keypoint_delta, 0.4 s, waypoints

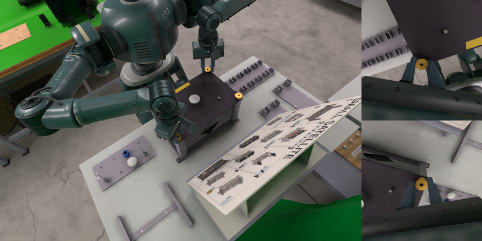R -75 570 298, 4 100 0, -43 1 -90, 24. L 46 570 596, 0 100 0, -100 0 -1, 24. Base. Camera 763, -9 84 53, 99 11 0

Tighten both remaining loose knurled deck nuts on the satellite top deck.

R500500499499500471501500532 L500500500524500501476500500
